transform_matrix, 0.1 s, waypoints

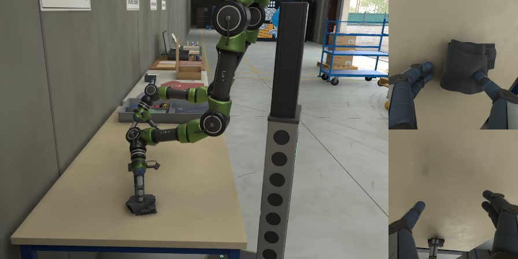R 578 -77 927, -16 17 -97, -72 -69 0, 110, tips 0 -64 145, 12 63 147, -12 63 147. L 393 346 848, -12 22 -97, -47 84 25, 77, tips 0 48 146, 12 -47 147, -12 -46 147. Base. Camera -188 1463 1556, 29 -90 -32, -95 -31 2
right matrix: 0.670 -0.724 -0.165 0.578 -0.704 -0.690 0.169 -0.077 -0.236 0.003 -0.972 0.927; gripper: 0.110; thumb: 0.000 -0.064 0.145; index: 0.012 0.063 0.147; middle: -0.012 0.063 0.147
left matrix: -0.873 -0.473 -0.121 0.393 -0.488 0.845 0.218 0.346 -0.001 0.249 -0.968 0.848; gripper: 0.077; thumb: 0.000 0.048 0.146; index: 0.012 -0.047 0.147; middle: -0.012 -0.046 0.147
base: 0.000 0.000 0.000

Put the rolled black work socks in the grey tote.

right matrix: 0.670 -0.724 -0.165 0.577 -0.704 -0.690 0.168 -0.077 -0.235 0.003 -0.972 0.927
left matrix: -0.873 -0.472 -0.122 0.393 -0.488 0.844 0.223 0.349 -0.002 0.254 -0.967 0.849; gripper: 0.054; thumb: 0.000 0.036 0.146; index: 0.012 -0.034 0.147; middle: -0.012 -0.034 0.147
